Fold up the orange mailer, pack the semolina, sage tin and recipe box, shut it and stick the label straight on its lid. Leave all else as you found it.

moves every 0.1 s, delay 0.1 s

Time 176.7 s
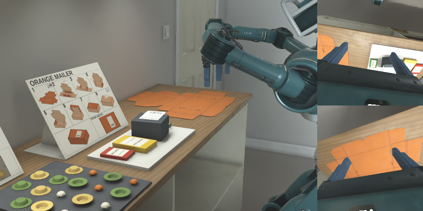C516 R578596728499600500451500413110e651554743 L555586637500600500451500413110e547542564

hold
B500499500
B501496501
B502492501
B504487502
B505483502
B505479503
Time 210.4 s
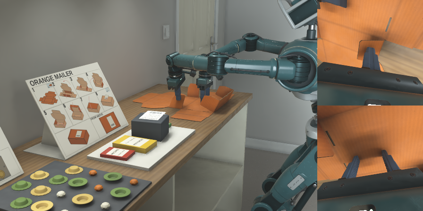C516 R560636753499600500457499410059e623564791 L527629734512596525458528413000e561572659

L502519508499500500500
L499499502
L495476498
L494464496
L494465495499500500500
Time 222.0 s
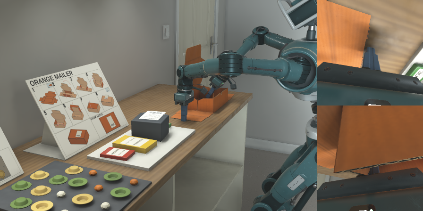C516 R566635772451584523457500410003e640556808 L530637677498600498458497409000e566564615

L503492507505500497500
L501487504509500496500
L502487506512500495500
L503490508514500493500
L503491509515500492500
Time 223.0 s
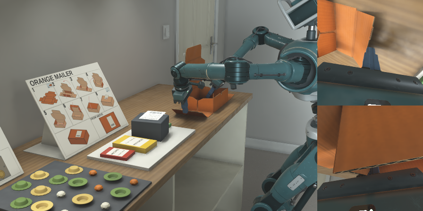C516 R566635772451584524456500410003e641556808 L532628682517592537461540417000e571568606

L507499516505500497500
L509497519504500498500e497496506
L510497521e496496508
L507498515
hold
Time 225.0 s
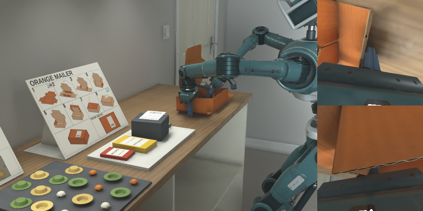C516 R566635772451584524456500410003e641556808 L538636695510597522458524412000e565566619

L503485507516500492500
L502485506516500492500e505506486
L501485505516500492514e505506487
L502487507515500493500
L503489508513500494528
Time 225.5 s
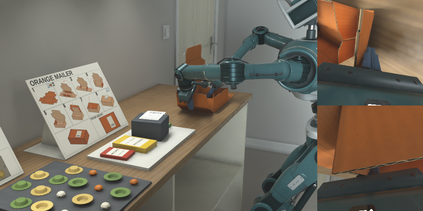C516 R566635772451584523456500410003e641556808 L540628698523585548464553423004e568569611

L505490511510500495500
L505491513507500496525
L506491514
L507489517499500501521
L512489527493500506500
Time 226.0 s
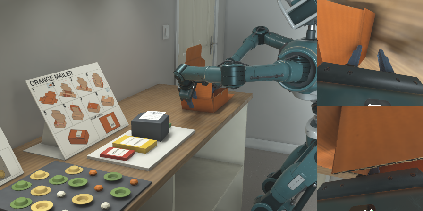C516 R566635772451584523457499410003e641556808 L543622705527577558467564431051e568571611

L515491534489500510504e490476530
L511497530488499513500
L506502522489499514500
L502508515490499515497
L499510509490498517493
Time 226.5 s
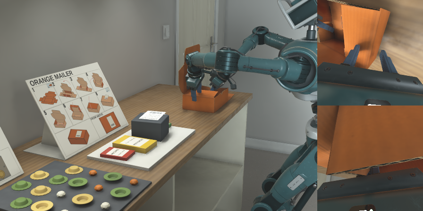C516 R566635772451584524456500410003e640556808 L548619718510590543457543421050e564562622

L496511507490497517500
L494513506491496517497
L493515504492495518500
L491515502493495518495
L490516501493495518500
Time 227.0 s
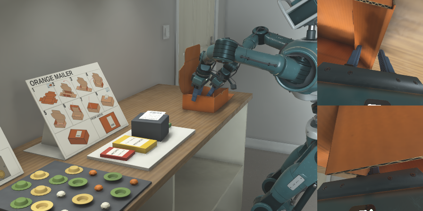C516 R566634772451584524456500410003e640556808 L546623721478593528453515413041e564553633

L490517498494495517503
L493517490498496514500e500498507
L497517484501498510500e500502495
L499515488501499505500e499505494
L500513497e498506501
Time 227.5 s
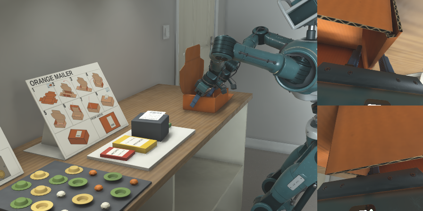C516 R566634772451584523457500410003e641556808 L544631717454586522457500410043e564551638

L502510504e498504507
L502508506500500500500
L502508505
hold
hold
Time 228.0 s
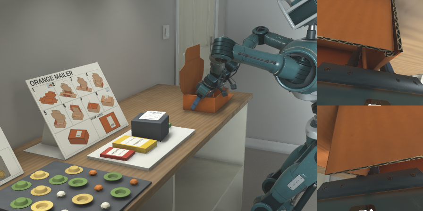C516 R566634772451584523457500410003e640556808 L544633718454586523456501410043e563553639

hold
L499504500
L498501498499499501460
L497501497499499502460
L497501498499499502461
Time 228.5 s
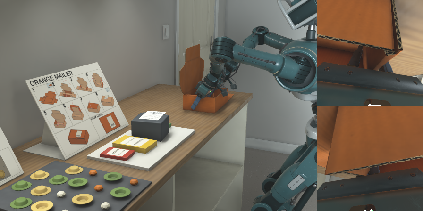C516 R566634772451584523457500410003e641556808 L545633718455586523456501410035e563553639

hold
hold
hold
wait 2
L499503501
L499508501
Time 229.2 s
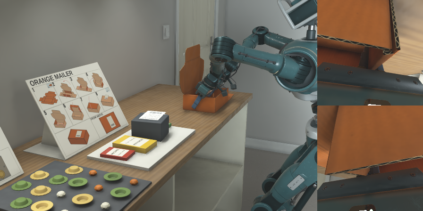C516 R566634772451584523457500410003e641556808 L544633717454586521458500409009e563553639

L499514501
L499519501
L500521501
L500522501
hold
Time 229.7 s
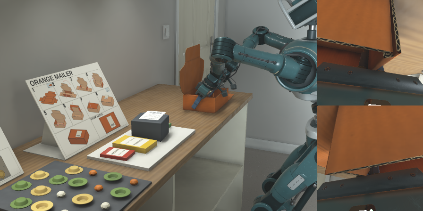C516 R566634772451584523457500410003e640556808 L544633718453586522458500409010e563553639

L500521501500502500500
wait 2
L499521501
L499522500500502500510
L499522500499502500506
L499521499498502501500
L497520498497501504500
L496520498496500505500
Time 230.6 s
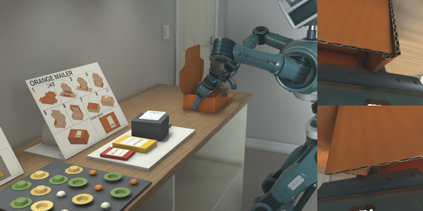C516 R566634772451584523457500410003e640556808 L544634718455587521457499410015e563553640

hold
L497520499
hold
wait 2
L497515500502499503507
R500508499500500500519 L498511501504499502500
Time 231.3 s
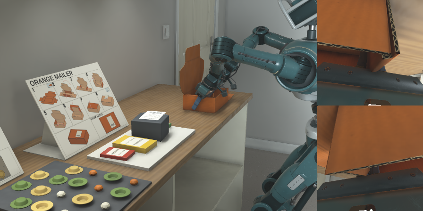C516 R566634772451584523457500410003e640556808 L544634717455587519456497410015e563553640

L497510501504499503500
hold
R501508501501500500500
hold
hold
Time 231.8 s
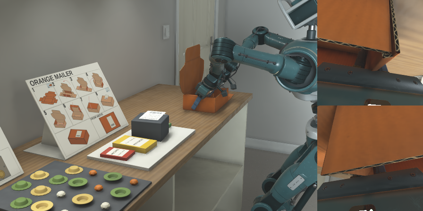C516 R566635771451584523457499410022e640556808 L545634718456587523456501410022e563554639

R502505502501500500513
R507493499
R513477495
R514460496
R514456501500500500500
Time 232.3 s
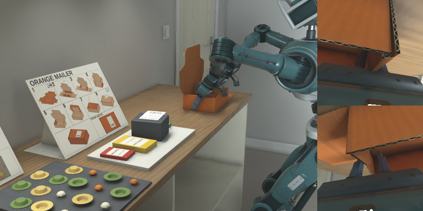C516 R571625770451584524457500410035e645551809 L544634718455587523457501410022e563554638

R517464514497500495500
R521477527494500489465e536488514
R523492539492500484500
R522504543491500482500
R521516544490500481500
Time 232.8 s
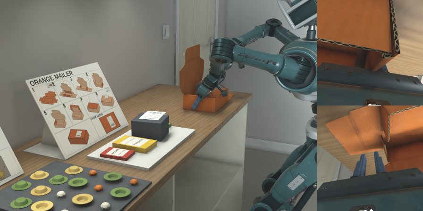C516 R581614783466593516457500410017e658546815 L544634718455587523457501410022e563554638

R520524542490500481500
R519528541491500481500
R518527538492500482500
R511517523495500489500
R503507508
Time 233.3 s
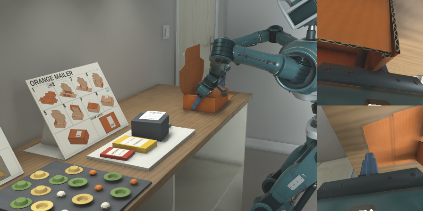C516 R591627805499600500457499410000e664556820 L544634718455587523457501410022e563554638

hold
hold
L499505498500499502500
L500499498500498502500
L500498498500498503478
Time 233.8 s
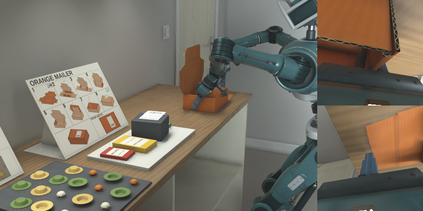C516 R591627805500600500457500410000e664557820 L545633718456587522457501410023e563553638

hold
R500500500
hold
hold
hold
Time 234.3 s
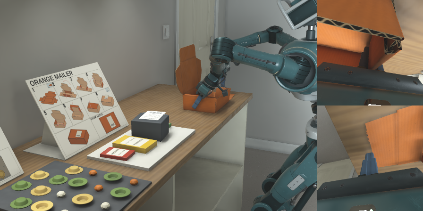C516 R591627805499600500457500410000e664556820 L545633717454586521458500409009e563553638

L500503500499500501500
L499506499498500502500
L499510498497500502500
L499515498497500502500
L499519498e498506510
L499523498e498507511
L500524498
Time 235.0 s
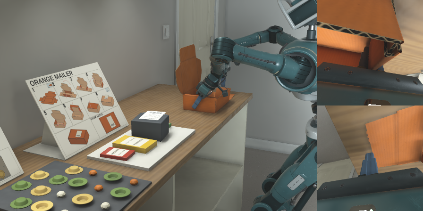C516 R591627805499600500457500410000e663556820 L544633717453585521458500409010e563553639

hold
L499522498
hold
hold
hold
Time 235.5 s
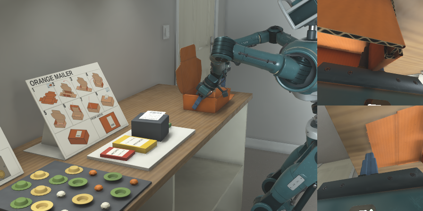C516 R591627805499600500457500410000e664557820 L545634717453586520458499409009e563553640

hold
R497502502
hold
hold
hold
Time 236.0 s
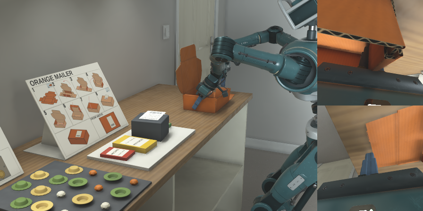C516 R591627805499600500457500410000e663557820 L545634717453586520458499409009e563553640

L499521498497500502510
L499521498497500502506
L498521498
L498521498498500504500
L497522498
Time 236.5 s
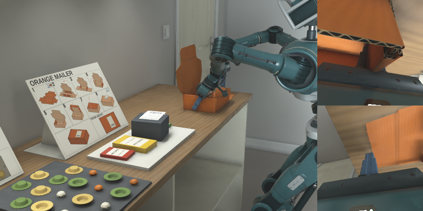C516 R591627805499600500457500410000e663557820 L545634717455587519458498409015e563553640

L498523499
hold
hold
hold
hold
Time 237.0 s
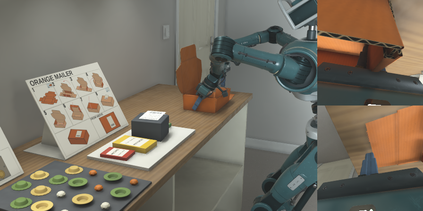C516 R591627805499600500457500410000e663557820 L545635717455587518457497410015e563553641

hold
hold
hold
hold
R498504501500500499500 L497521499500498505507
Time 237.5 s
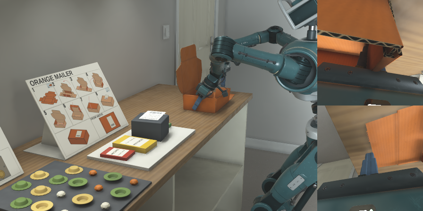C516 R591627805499600500457500410000e663557820 L545635717455588518457497410015e563553641

R499515505501499499500e498502500 L498516500502498504500
R501527509501498499500e495506500 L498510501504498503500
R500524507501499499500 L498509501503499503500
R500515503 L498510500502499504500
R499510501
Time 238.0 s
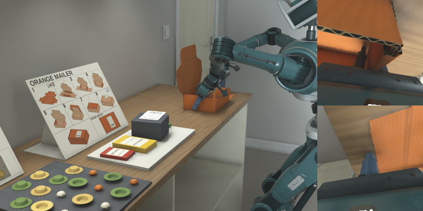C516 R591635808501600502458502409000e662559820 L545634717456587521457501410022e563553639

R499510500 L498511499
R498507498
R497507496
R497507495
R496506493
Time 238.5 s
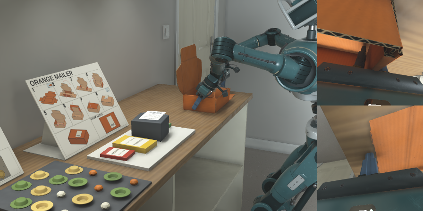C516 R591637808501600503458503409000e661559820 L545634717455587522458501409022e563553639

R495499492497499501500
R496493492494499502500
R497488496491500504500
R496488495488500506500
R495490493486500507500
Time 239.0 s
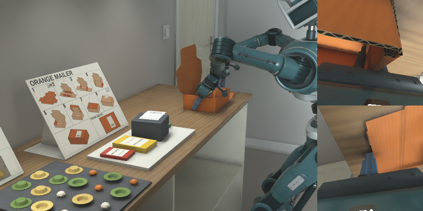C516 R591633806496600492458491410000e665560821 L545634717455587522458501409022e563553639

R495491491485500507500
R494492489484500507500
R493493488484500508500
R492495486485499507500
R492496484486499506500
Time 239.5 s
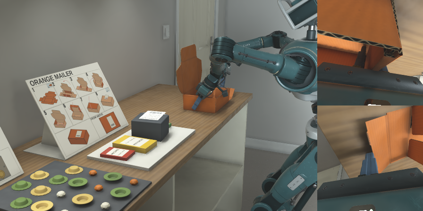C516 R589628804485594469460465415000e671564823 L545634717455587522458501409022e563553639

R492499482490499504500
R491501481494499502500
R489500479496500502500e491497498
R489497479e492495498
R492498485
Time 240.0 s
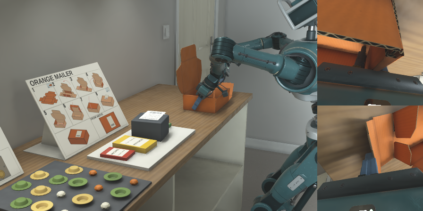C516 R585626794480588457463452420000e670565823 L545634717455587522458501409022e563553639

R496500493499500500500
hold
hold
hold
R498513495506500496500
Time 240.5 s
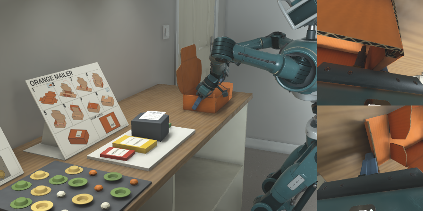C516 R585626793479588456463452420000e670565823 L545634717455587522458501409022e563553639

R498525491514500493500
R498529491517499491500
R497524496516499492500
R497514498511500495500
R498506497507500497500
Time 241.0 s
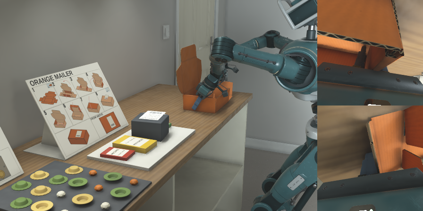C516 R584636790490597479460476412000e660563820 L545634717455587522458501409022e563553639

R497505496503500498500
R497504495500500499500
R497498494494500502500
R496492494488499505500
R497487494485500507500
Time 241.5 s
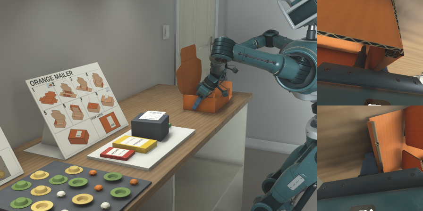C516 R584635789490597478459476412000e658562819 L545634717455587522458501409022e563553639

R496485494484500508500
R496485494484500508500e515506505
R496486495484500507514e513507504
R496486495485500507500
R495488493487500507528
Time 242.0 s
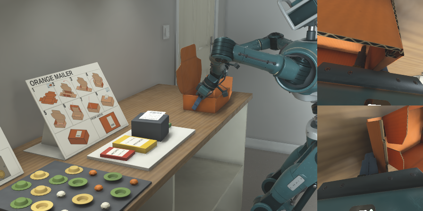C516 R582627786477583449465444424009e668567823 L545634717455587522458501409022e563553639

R493491490490500505500
R493491488493500503525
R492491487
R490489484501500500521
R485489475508500498500
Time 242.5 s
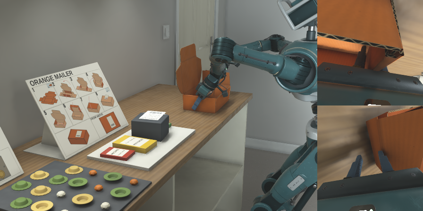C516 R579621779473577442468436430050e667568823 L545634717455587522458501409022e563553638

R482491468514501497504
R484498475518501498500e471472486
R487504483519501500497e476473486
R489509491519502501500e480477486
R491511496519502502500e483479486
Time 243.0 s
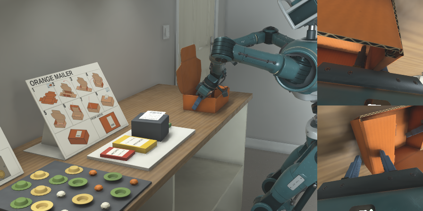C516 R572619768473590466467458416050e656557817 L545634717455587522458501409022e563553639

R492511499519503503497
R492511501519504503494
R492512504519504504500
R493514507519505506494
R493516508518505506500
